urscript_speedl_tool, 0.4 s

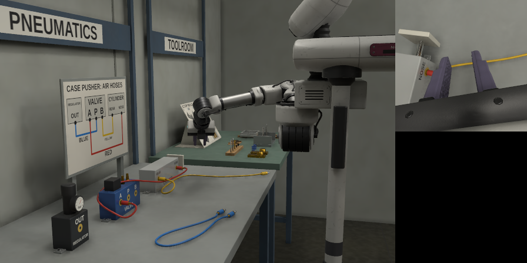R 5 304 1808, -5 73 69, 100 2 6, 30. Base. Camera 468, 0 14 99, 100 1 0

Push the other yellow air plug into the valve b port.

speedl(in_tool([0.028, 0.080, 0.046, -0.50, 0.06, 0.51]), a=5)
rq_move(185)
set_base([0.000, 0.000, 0.000])
